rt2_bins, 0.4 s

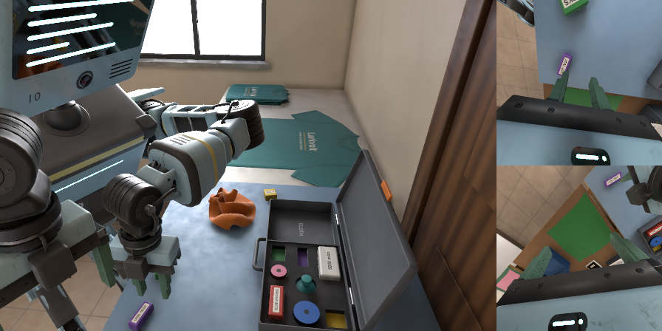R 487 -217 258, 0 0 -100, 0 100 0, 110. L 423 -56 87, 0 1 -100, 89 45 1, 38. Base. Camera 818 -294 603, -51 70 -50, 81 59 0

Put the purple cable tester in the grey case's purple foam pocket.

0 128 128 128 128 128 128 0 112 115 129 129 127 91 166 128 128 128
